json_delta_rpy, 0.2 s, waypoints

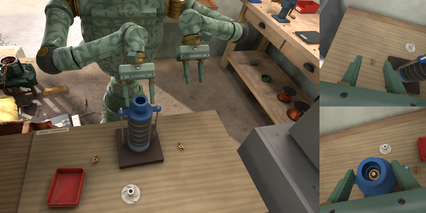R 554 -4 294, 70 1 -71, 0 -100 -1, 72. L 491 208 312, 72 0 -70, 0 -100 0, 42. Base. Camera 998 -91 782, -63 22 -74, 23 97 10

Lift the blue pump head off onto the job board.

{"right": {"position": {"x": -0.4, "y": 0.0, "z": 0.1}}, "left": {"position": {"x": -0.1, "y": -0.1, "z": 0.0}}, "base": {"forward": -0.1, "left": 0.0, "turn_left": 0.0}}
